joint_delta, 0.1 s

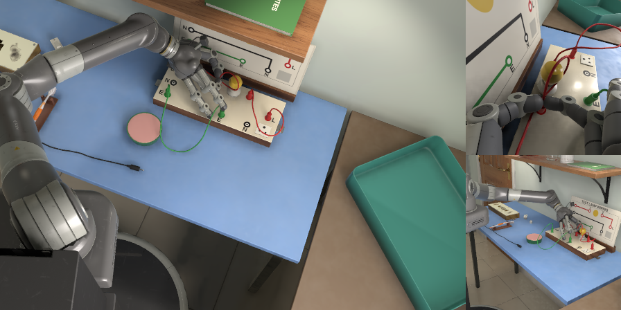R joints -34 108 -87 88 44 60 132, 604 -345 69, -13 -81 -57, -99 10 9, 0, tips 0 -13 157, 30 111 168, 0 10 159, -30 111 168. Torso joints 764. Base. Camera -256 -244 1410, 42 -9 -90, 1 -99 11

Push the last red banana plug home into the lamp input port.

R502496503498493510493500t500514491i500497502m500476485r500492505 T498 B500500500
